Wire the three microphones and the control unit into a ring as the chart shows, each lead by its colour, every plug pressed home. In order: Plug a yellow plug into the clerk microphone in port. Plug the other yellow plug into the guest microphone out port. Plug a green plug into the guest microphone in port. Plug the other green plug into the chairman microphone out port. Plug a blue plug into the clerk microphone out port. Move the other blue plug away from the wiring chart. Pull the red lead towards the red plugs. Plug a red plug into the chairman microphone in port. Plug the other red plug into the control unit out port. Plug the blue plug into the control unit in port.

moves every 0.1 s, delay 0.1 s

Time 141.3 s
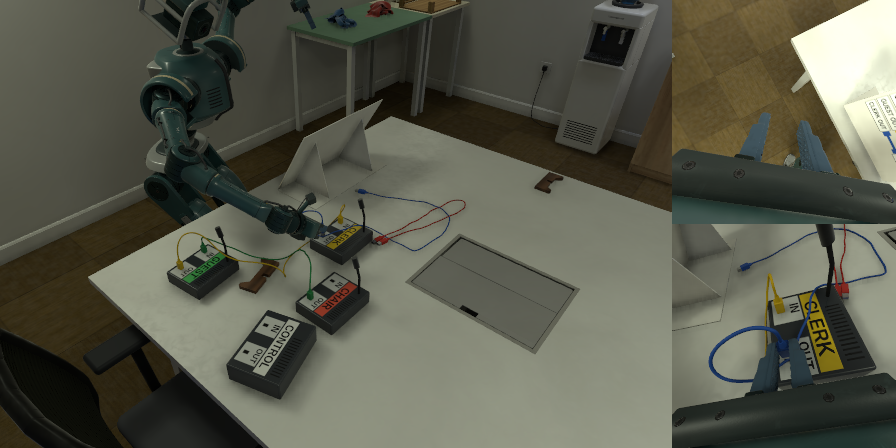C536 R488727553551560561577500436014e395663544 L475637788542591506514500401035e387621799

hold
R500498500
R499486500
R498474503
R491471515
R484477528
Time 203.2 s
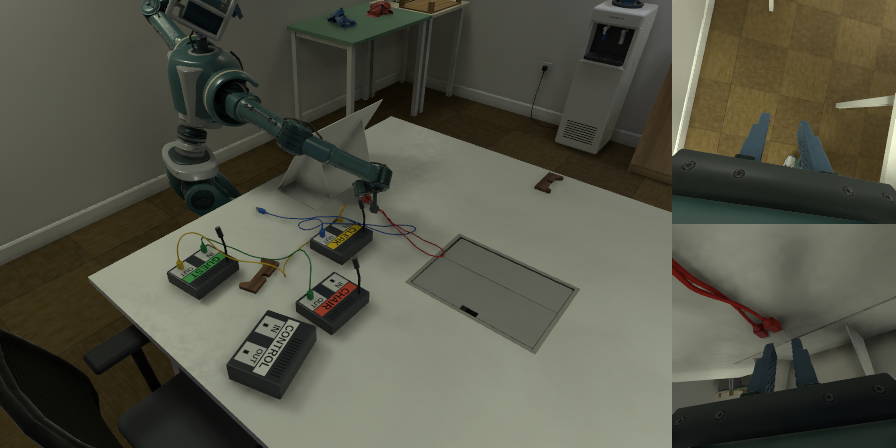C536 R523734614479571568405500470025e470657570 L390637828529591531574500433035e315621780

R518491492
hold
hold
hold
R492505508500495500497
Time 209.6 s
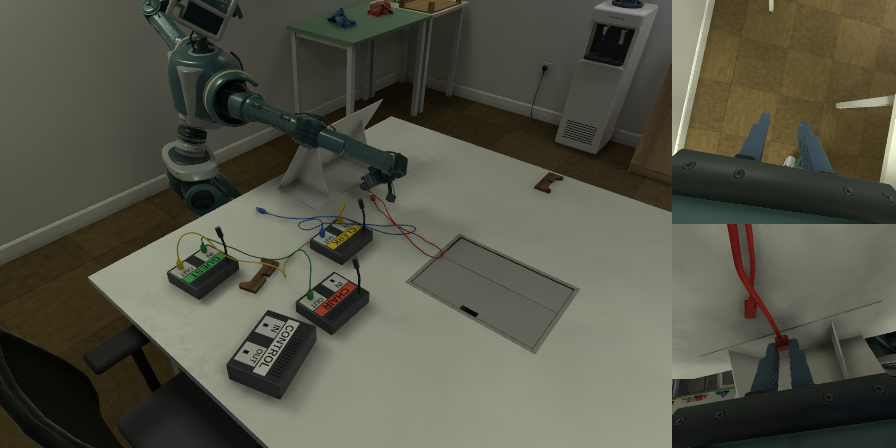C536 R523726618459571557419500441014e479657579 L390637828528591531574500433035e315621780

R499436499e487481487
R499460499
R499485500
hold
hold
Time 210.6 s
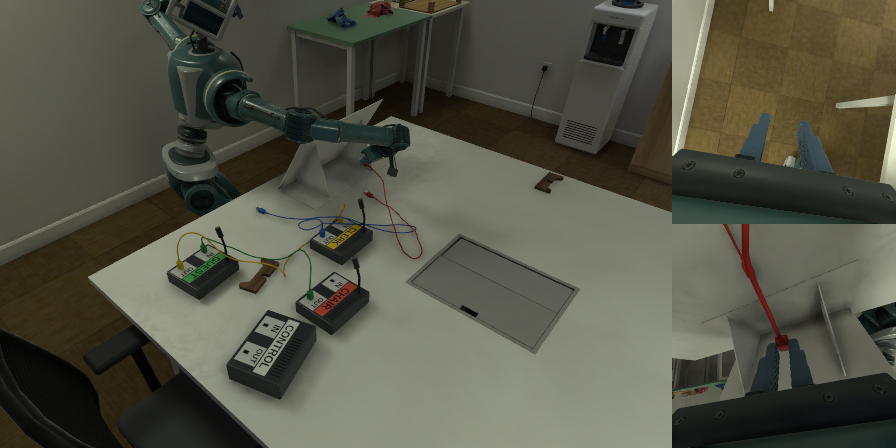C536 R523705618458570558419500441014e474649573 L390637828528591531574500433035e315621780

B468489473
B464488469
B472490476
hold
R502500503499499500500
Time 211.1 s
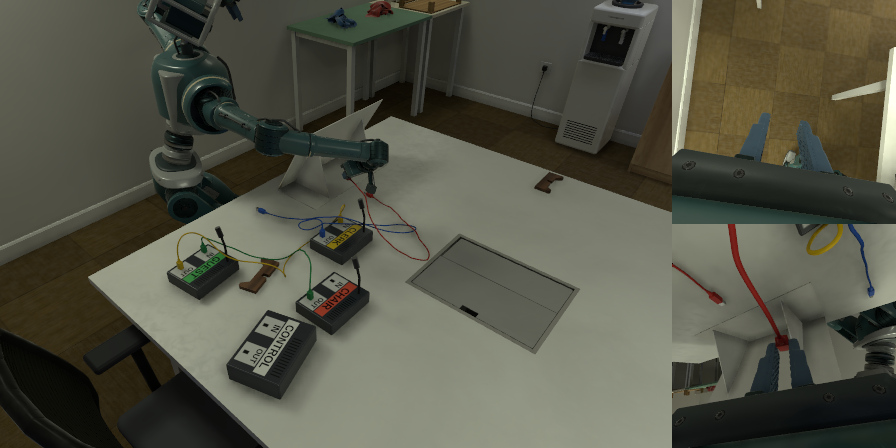C536 R507705595464570561414501449014e454649554 L393637815531591529568500427035e314621774

hold
hold
hold
hold
hold
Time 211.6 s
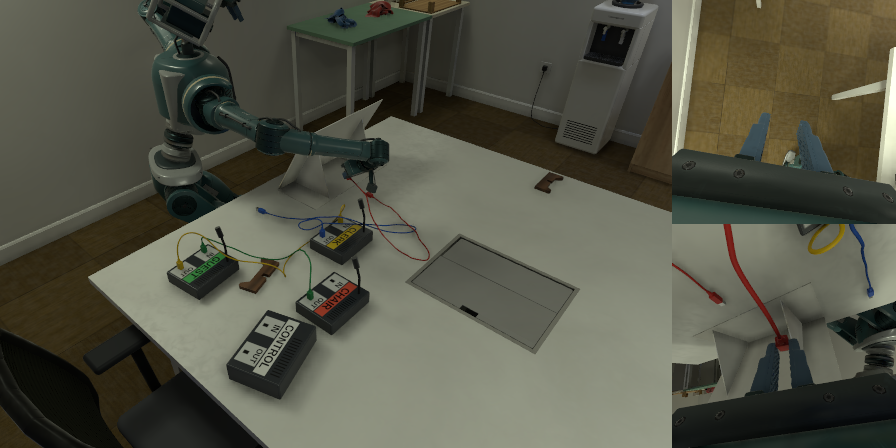C536 R508705596463571560415500448014e456649556 L393637817531591529568500427035e314621774

hold
R500499497499501499500
R500495481491508496500
R499489463483515492500
R498485452479519490500
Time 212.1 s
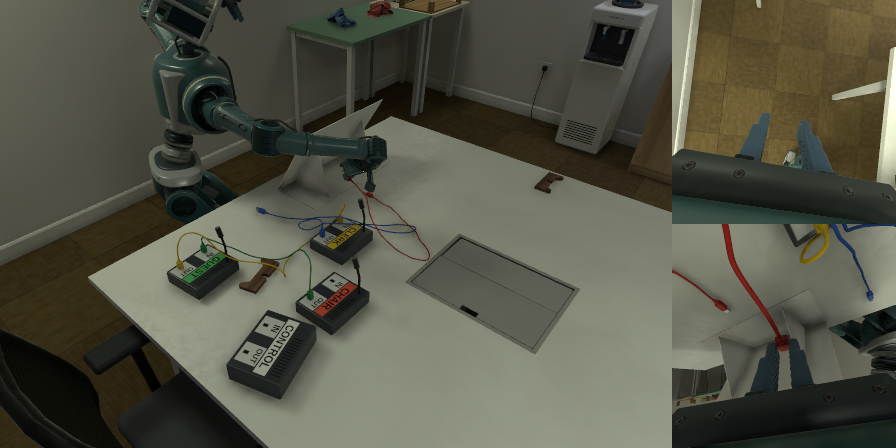C536 R508704591470577557411499454014e453649553 L393637817531591529568500427035e314621774

R498485450477520491500
R498487450476520493500
R497488450476519495500
R496491449476519497500
R496496449475520499500
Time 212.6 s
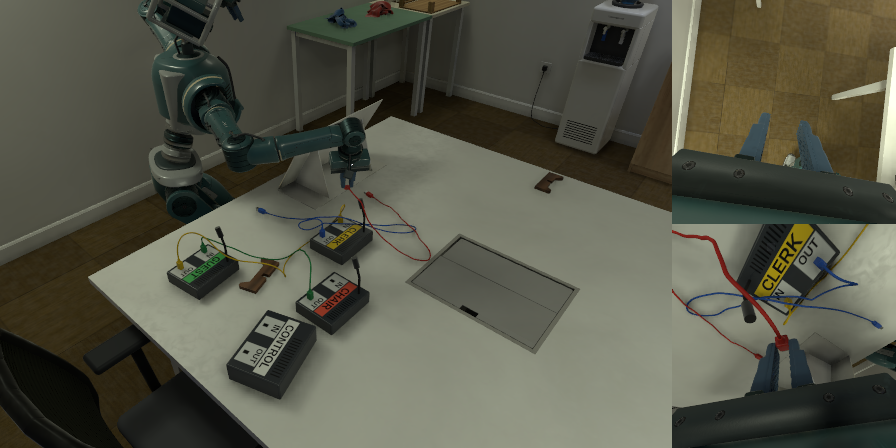C536 R507696562499598522400501491014e434655542 L393637817531591529568500427035e314621774

R495501449475520501500
R494505449475519503500
R493510449475519504500
R492515449475519506500
R491520449476520508500
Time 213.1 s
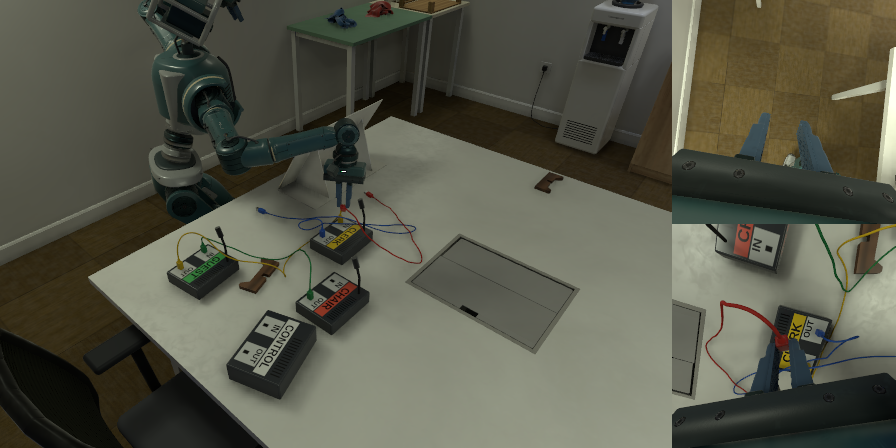C536 R504698538496598483403500523014e432655541 L393637817531591529568500427035e314621774

R491524450477520509500
R491526451478519510500
R490527452478519512500
R490529456480518513500e539494522 Le500500500
R492530462483516512500e546499529
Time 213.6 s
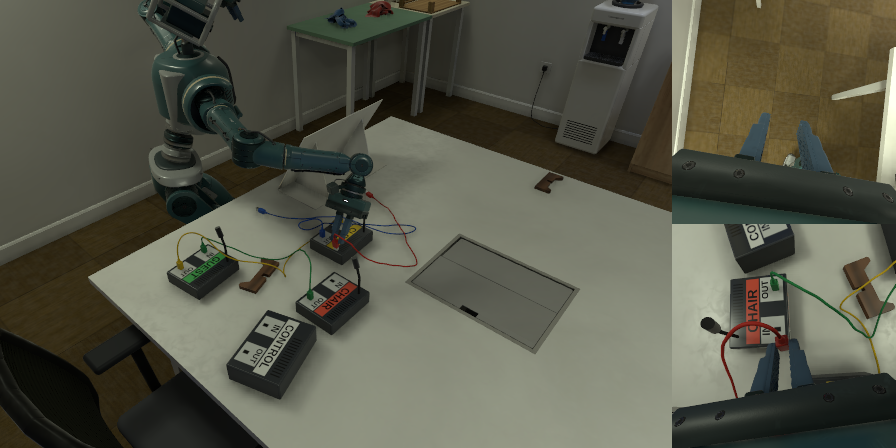C536 R498712511464579451419499558014e445652547 L393637817531591529568500427035e314621774

R496529474489510508500e537509527 Le500500500
R498531488495504504500
R499523497498501501500
hold
hold
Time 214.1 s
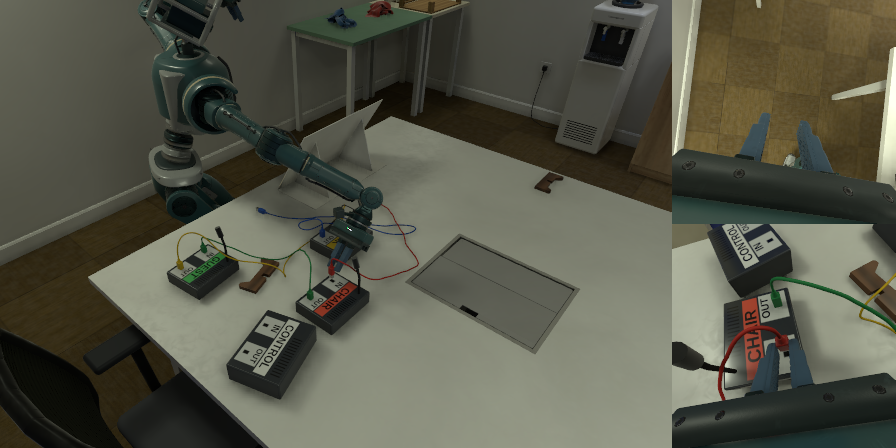C536 R496724503453570446425500566014e456657556 L393637817531591529568500427035e314621774

R500500500
hold
hold
hold
R500506501500499500500
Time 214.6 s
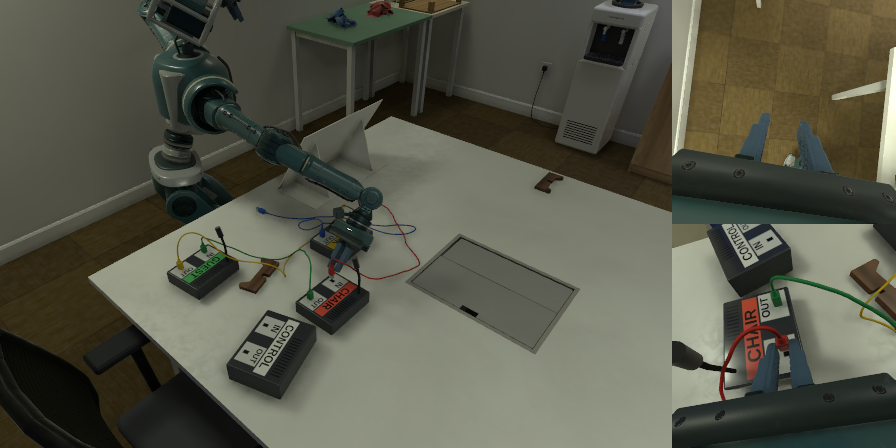C536 R496724503454571447425500566014e456657556 L393637817531591529568500427035e314621774

R499512501500498500500
R499513500500498500500
R500510500
hold
hold
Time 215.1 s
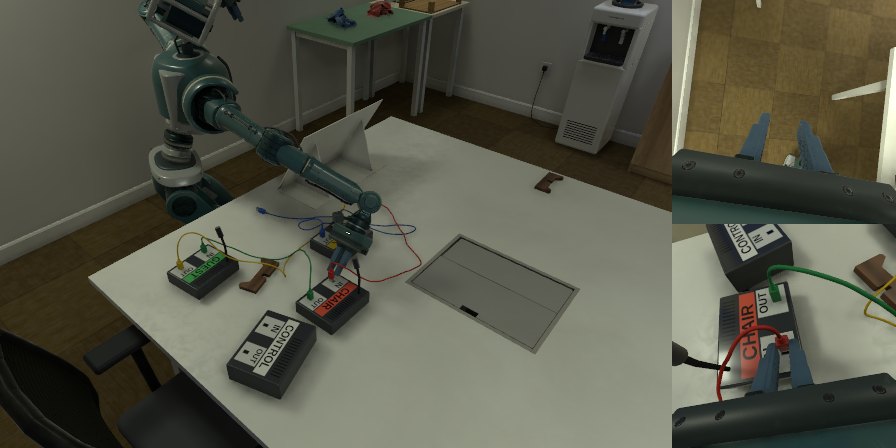C536 R496727504455570445423501564014e457658557 L393638817531591528568500427035e314621774

hold
R500502500
R501500501
R501502501
R500504501501500500500
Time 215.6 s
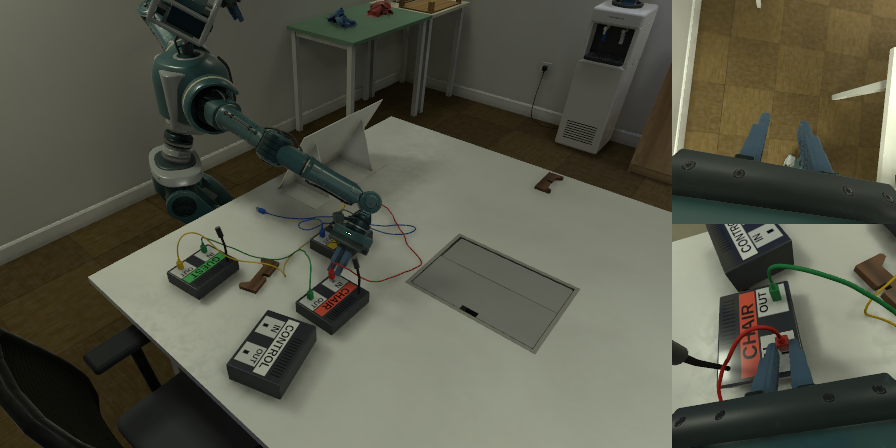C536 R496728504455571445423500564014e456658556 L393637816531591529568500427035e314621774

R499504500
hold
hold
hold
R499506500
R499510500
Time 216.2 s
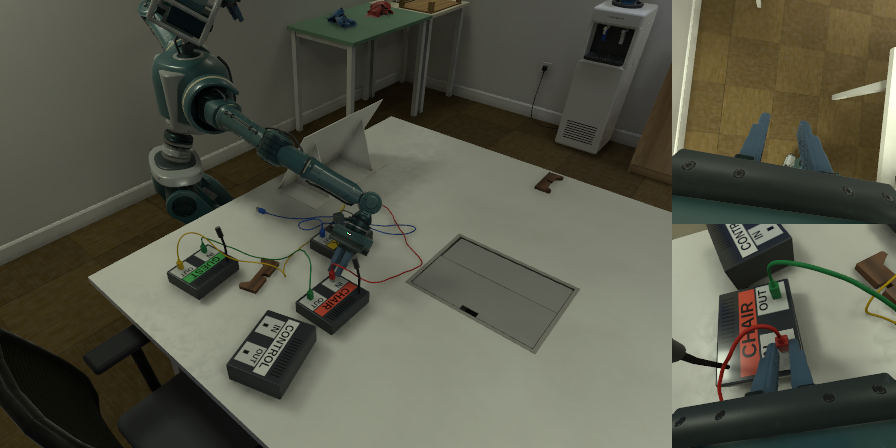C536 R497728504455571445423501564014e457658557 L393637817531591529568500427035e314621774

R499512500
R499513500
R499512500
hold
hold
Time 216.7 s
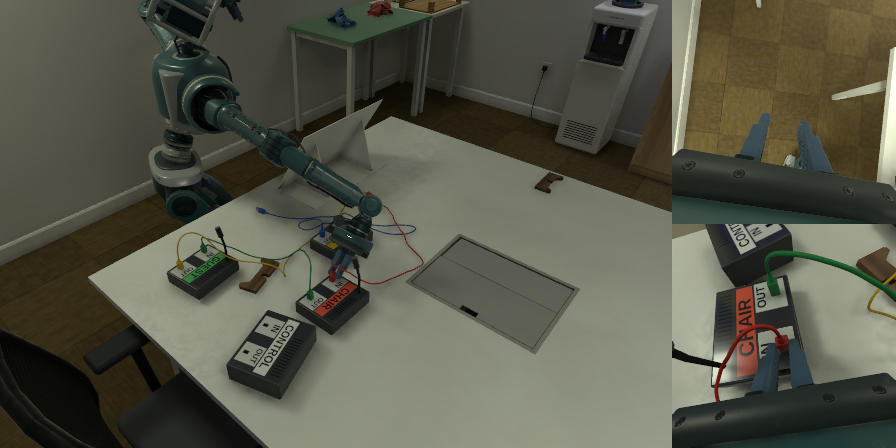C536 R497731504455569444423501564014e458660559 L393638817531591528568499427035e314621774

R499504500
R499500500
R499499500
hold
R499499500
hold
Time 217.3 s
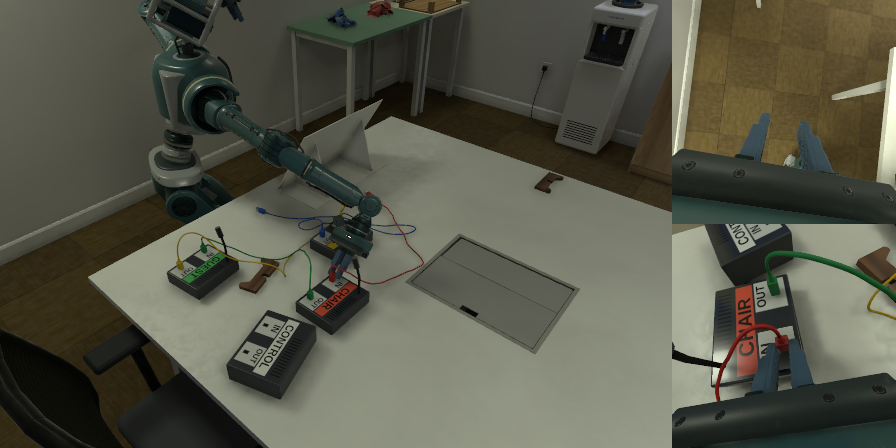C536 R497731504455571446423500564014e457659557 L393637817531591529568500427035e314621774

R499499500500500500510
R499499500500500500504
hold
hold
R501501500500500501514
hold
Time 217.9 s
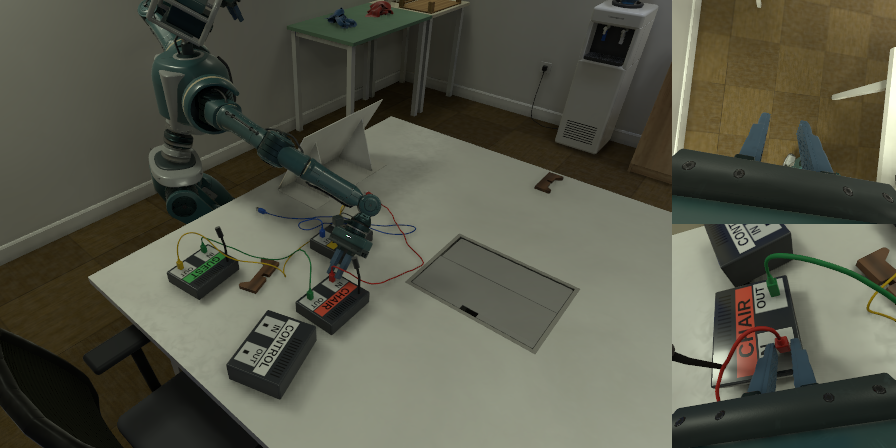C536 R496730504455571446423500564018e457659557 L393637817531591529568500427035e314621774

R500501500500500500500
hold
hold
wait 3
R500500501
R501500501
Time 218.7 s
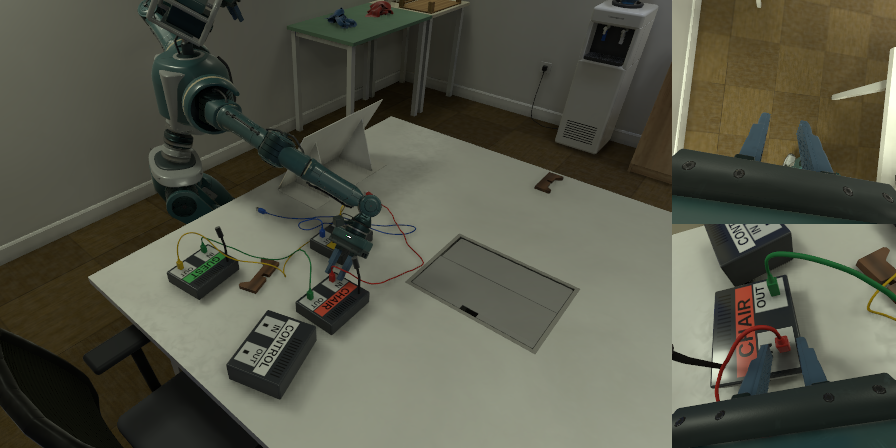C536 R496731504455571446423500564032e457660558 L393637817531591529568500427035e314621774

hold
hold
hold
R507489508
R513477516500500500503
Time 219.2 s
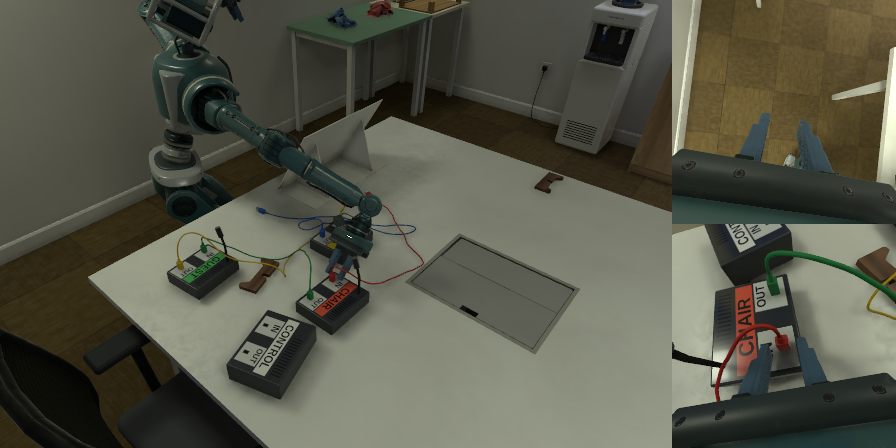C536 R497731504455571446423500564032e458660558 L393637817531591529568500427035e314621774

R514464517
R510458515501499499500
R510457523505496496500
R513461535511492492500
R517469549517487489500
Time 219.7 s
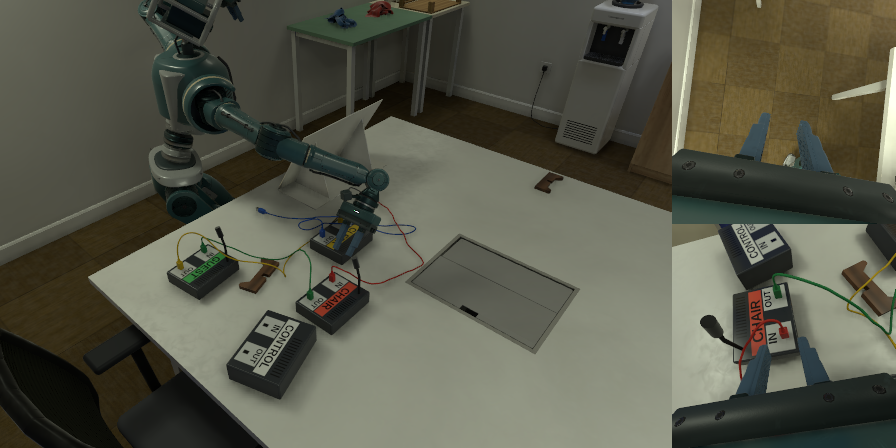C536 R503713513458574447422500562035e454652554 L393637817531591529568500427035e314621774

R519477558521484487500
R520482564524483487500
R521484567526483488500
R521489569527483490500
R520495570528483491500
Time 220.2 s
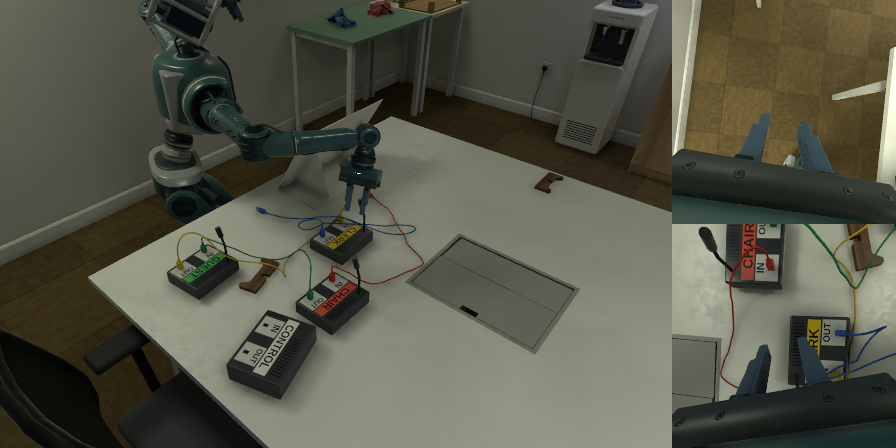C536 R513701543488595472408500539035e445650548 L393637817531591529568500427035e314621774

R519503571529482493500
R518510571529482495500
R517518569529483496500e514497511
R517524567528484498500
R516527565528484499500
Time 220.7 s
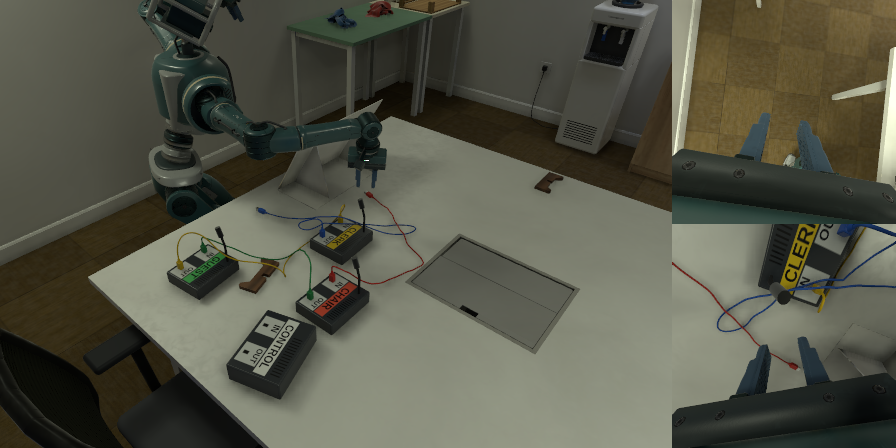C536 R523703579501598519400499508035e449649550 L393637817531591529568500427035e314621774

R514530564527484501500
R514531562527485502500
R513532558525486503500
R509538542518490502500
R505540524510495501500
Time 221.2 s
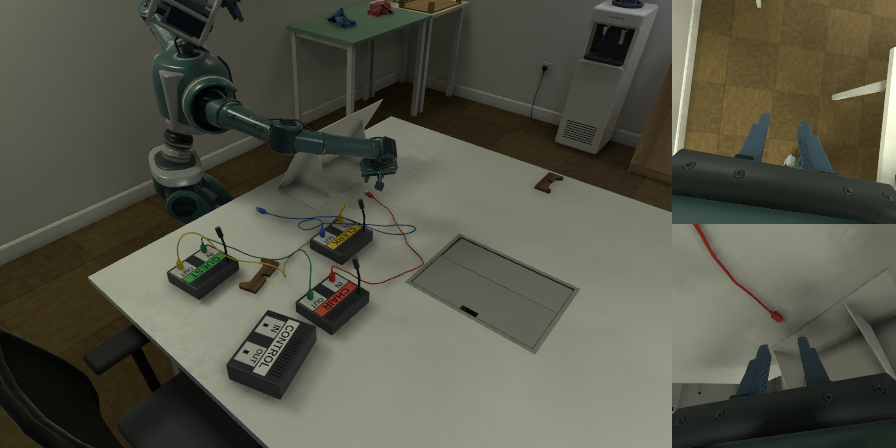C536 R530718611487579560402499480035e465655566 L393637817531591529568500427035e314621774

R502527509
R501511502502500500500
hold
hold
R499512509496494499500
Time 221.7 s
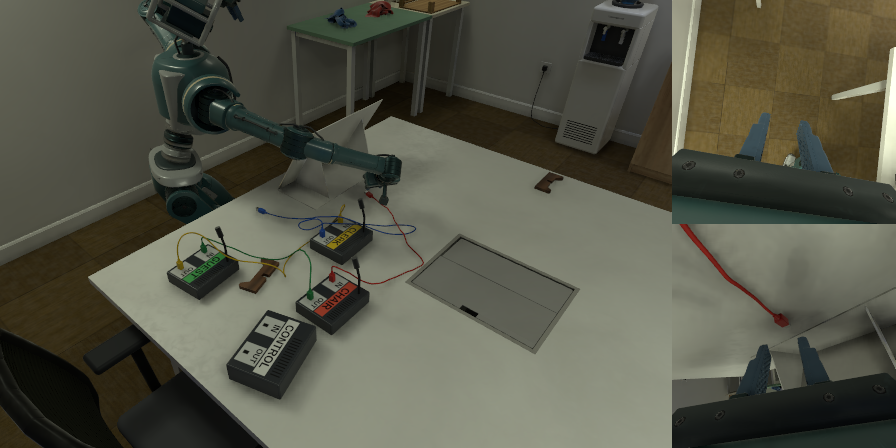C536 R531730617483573566403500475035e470663574 L393637817531591529568500427035e314621774

R498523517493489498496
R497527520493489498500
R497523515495493498500
R497517511498496499500
R497513508
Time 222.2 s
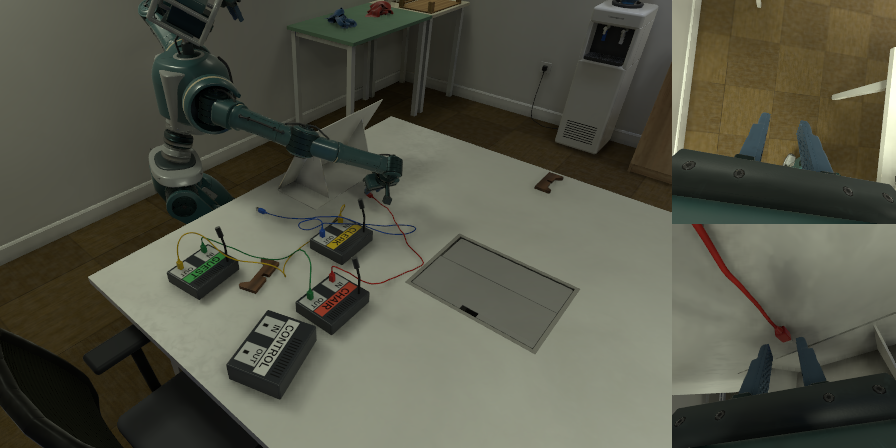C536 R530739624477578557407500462031e474667583 L393637817531591529568500427035e314621774

hold
hold
R500500500
R500500500500500500483
R500501500
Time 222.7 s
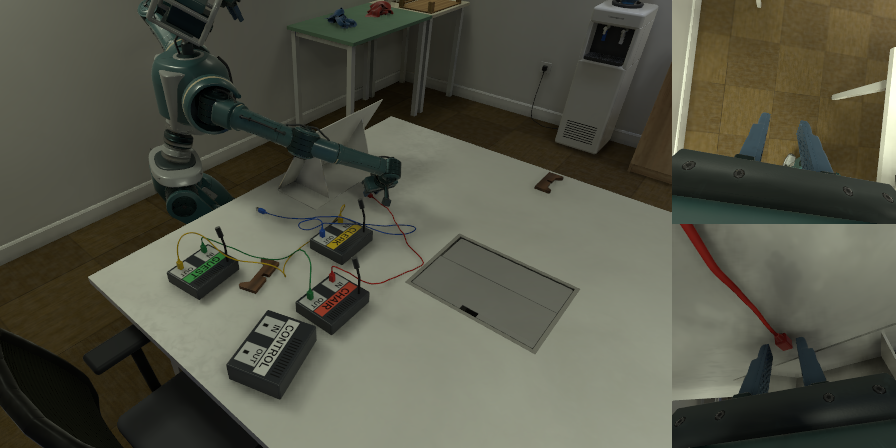C536 R529742626476579557408500461031e474669585 L393637817531591529568500427035e314621774

hold
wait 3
R500501500
R500503500
R500505500
R500508500
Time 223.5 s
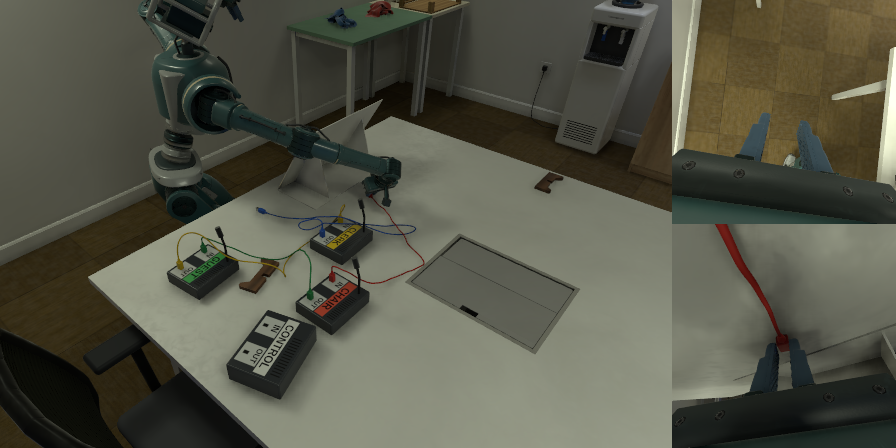C536 R529743626476579557408500461015e474669585 L393637817531591529568500427035e314621774

R500509500
hold
hold
hold
R500505501
R500506501
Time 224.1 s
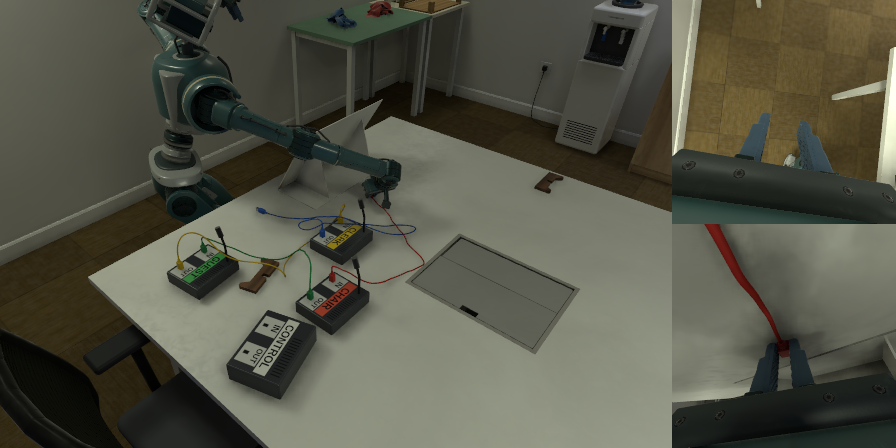C536 R529744626476579557408500461015e474670586 L393637817531591529568500427035e314621774

R500507501
hold
hold
R500505501499500500493
R500503501
R500502501
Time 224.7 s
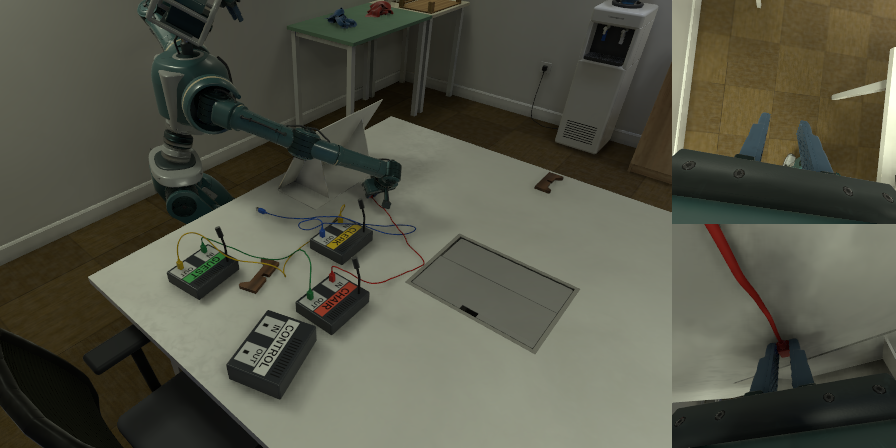C536 R529744626476579557408500461014e475671587 L393637817531591529568500427035e314621774

hold
hold
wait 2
R499485500
R500467497499501500500e497474481
R505455484496504498500
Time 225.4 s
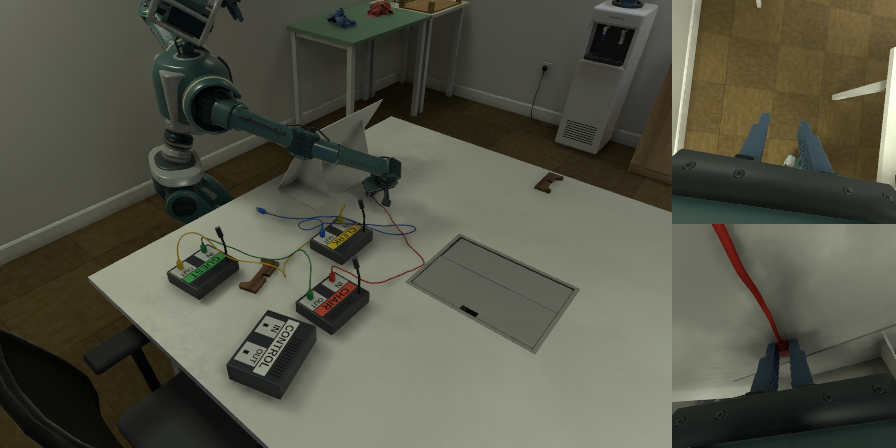C536 R529741626476579556408500461014e474669585 L393637817531591529568500427035e314621774

R510455470492508497500
R514459458489510497500
R516462452488512497500
R517463450487512497500
R517463449486512497500
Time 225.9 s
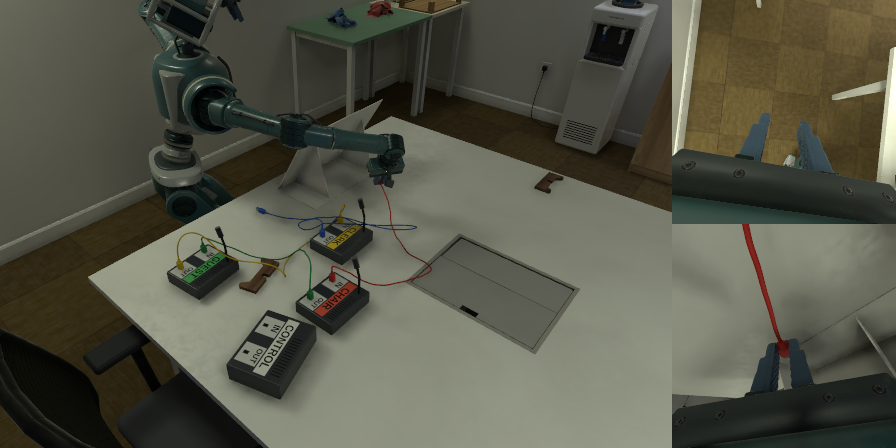C536 R536719607489588546403500477014e470654572 L393637817531591529568500427035e314621774

R517463449485512498500
R516463449485513498500
R516463450485513499500
R515465453487512500500
R510477471491507500500
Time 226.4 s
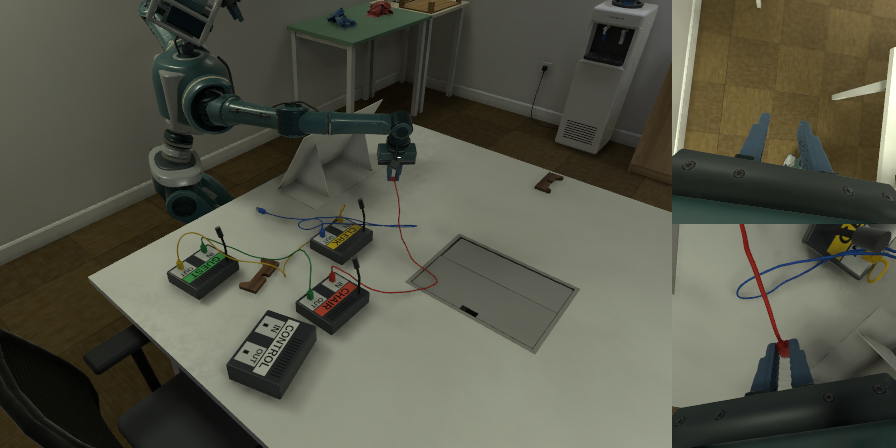C536 R544699580500597523400500500014e469644571 L393637817531591529568500427035e314621774

R504491489
hold
hold
hold
hold
R501501501
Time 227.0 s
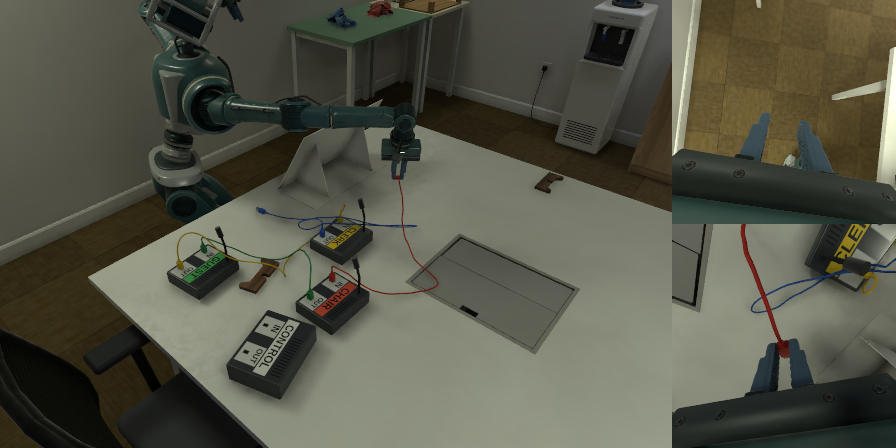C536 R546695575501599517400500504014e471642575 L393637817531591529568500427035e314621774

R501501501
hold
hold
hold
B494496497
B483490491
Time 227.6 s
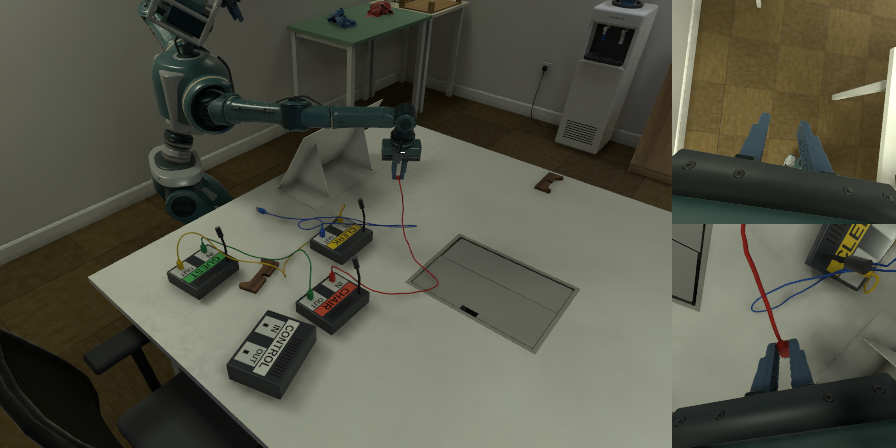C536 R546695575501599517400500504014e471642576 L393637817531591529568500427035e314621774

B471483485
B460478479
B451473475
B446470472
B444469471
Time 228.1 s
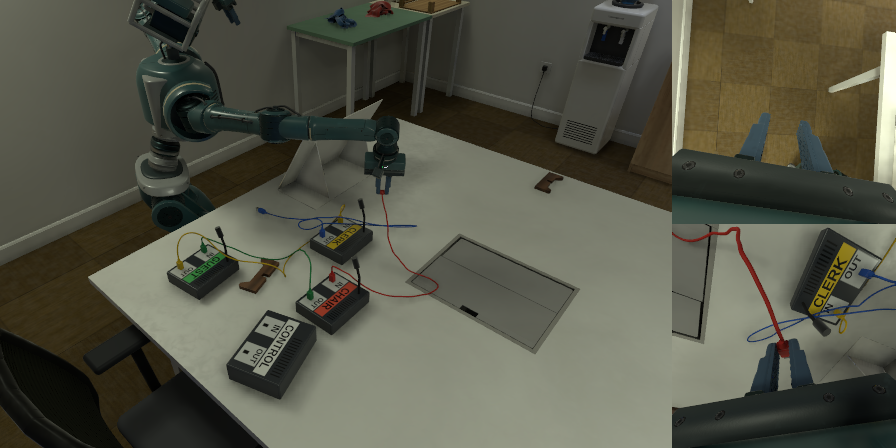C536 R530695551501599517400500509014e455643556 L391638801532591527564500423035e310621763

B445470472
B449472474
B457475477
B466480481
B477487488
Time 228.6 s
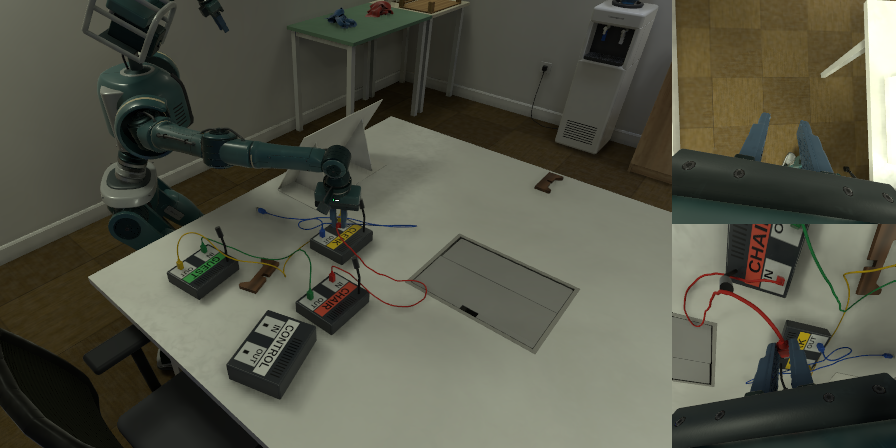C536 R498695511504598517402500519014e424643524 L384637773535591524556500417035e300621744

B489494494
hold
hold
hold
hold
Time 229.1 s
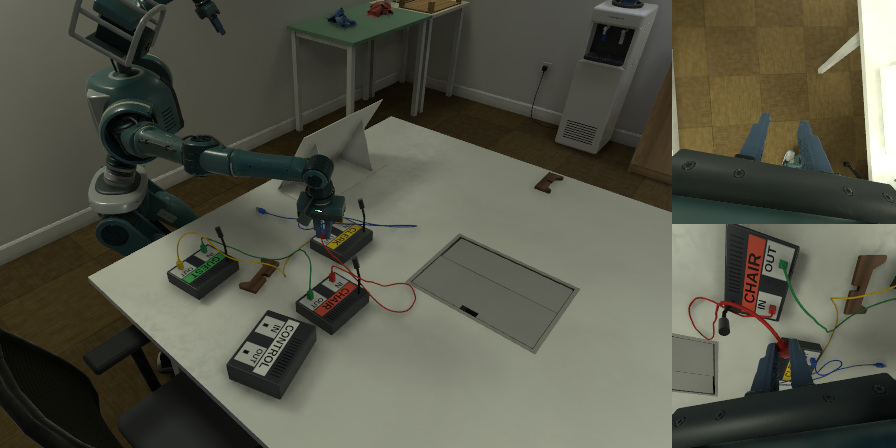C536 R491695503504599517402500521014e417642517 L384638768535591523554500416035e298621740

hold
hold
R485497477489502503500
R469494454479504505500
R460493443474506506500
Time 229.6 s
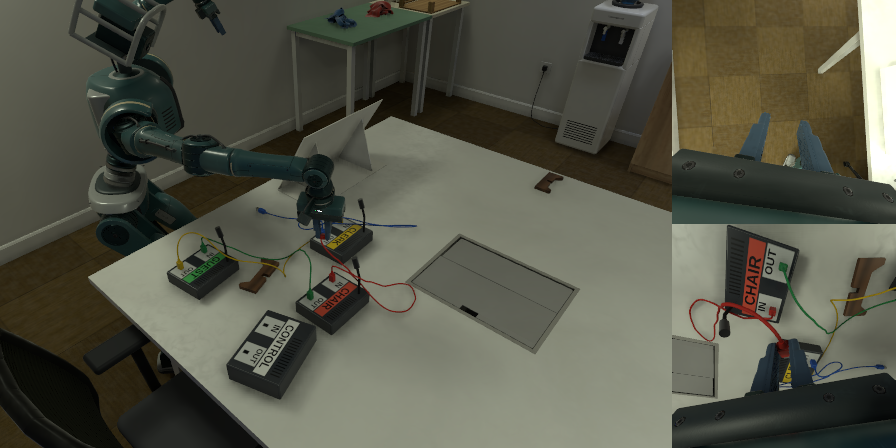C536 R489695500502599511402499522014e415642515 L384637768535591523554500416035e298621740

R460496444474506507500
R462501445474505508500
R462506445474505509500e478510483
R462513446475505509500e481518484
R463519448476506509500e483516488
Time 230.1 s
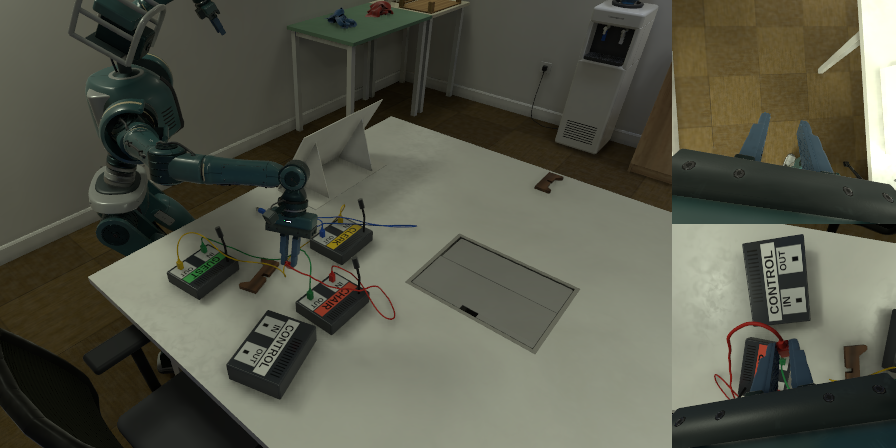C536 R466694468487592462405500532014e398643500 L383637767536591523554500416035e298621740

R465524450477505509500e487515491
R467527453478504508500e490517492
R469530457480504508500e494516496
R473531463482504507500e502514499
R483532477488503505500
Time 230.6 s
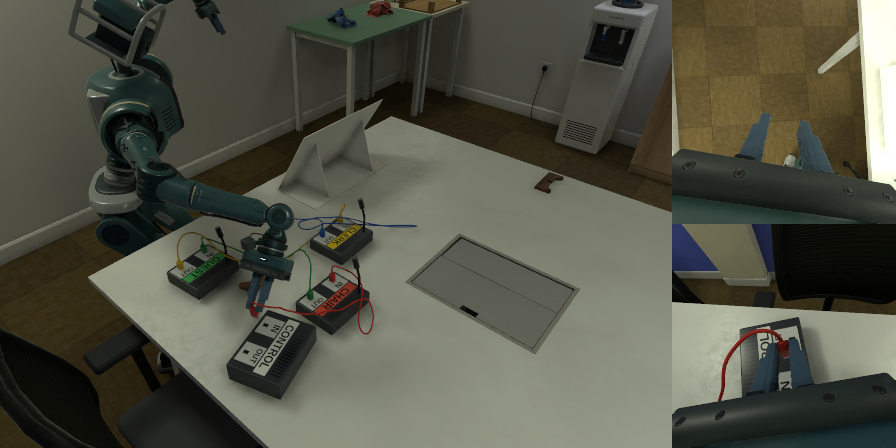C536 R450706445472570435408500539014e394650497 L383637767536591523554500416035e298621740

R493531491
R499520498
hold
hold
R500500501
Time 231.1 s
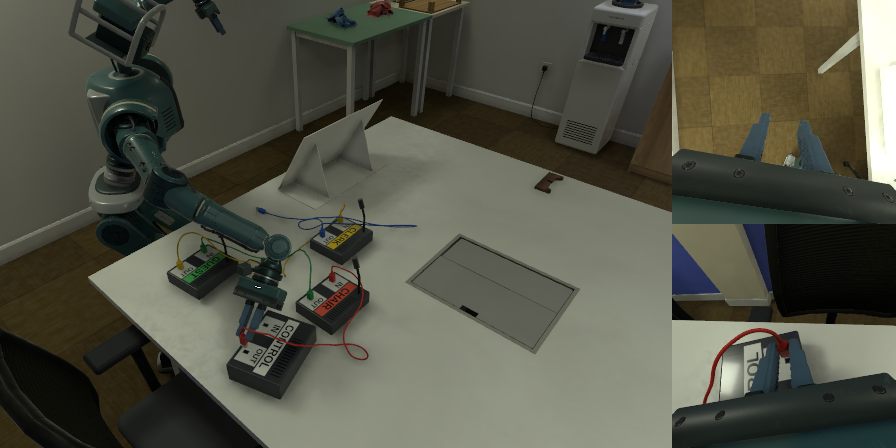C536 R445718439467562428409500541014e397654499 L383637767536591523554500416035e298621740

hold
R500502500
R500509499500499500500
R500514499499498500500
R500514500
